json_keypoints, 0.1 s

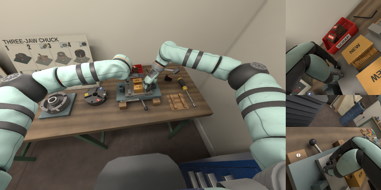R 488 -81 89, 0 0 -100, -51 86 0, 9, tips 13 24 105, 13 55 105, 5 36 62. L 550 38 91, -1 -1 -100, -100 -10 1, 9, tips 12 -24 104, 13 -55 105, 5 -36 62. Base. Camera 156 -8 491, 59 -7 -80, -9 -100 1
{"right": {"points": [487.8, -80.4, 209.5, 495.0, -93.4, 89.5, 480.5, -68.6, 89.4], "thumb": [12.7, 24.3, 104.7], "index": [12.6, 54.9, 105.2], "middle": [5.1, 36.4, 61.8]}, "left": {"points": [551.3, 39.4, 210.6, 535.9, 36.8, 90.7, 564.5, 39.6, 90.4], "thumb": [12.4, -24.0, 104.1], "index": [12.6, -54.7, 105.1], "middle": [5.3, -36.1, 61.6]}, "base": [0.0, 0.0, 0.000]}

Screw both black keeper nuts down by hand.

{"right": {"points": [487.7, -79.7, 209.9, 499.2, -88.6, 90.0, 476.0, -71.3, 89.9], "thumb": [12.6, 24.4, 104.7], "index": [12.3, 54.8, 105.2], "middle": [4.7, 36.6, 61.8]}, "left": {"points": [551.6, 38.9, 211.3, 538.0, 31.6, 91.5, 563.7, 45.5, 91.2], "thumb": [12.5, -24.6, 104.1], "index": [12.5, -53.8, 105.0], "middle": [5.4, -36.4, 61.9]}}
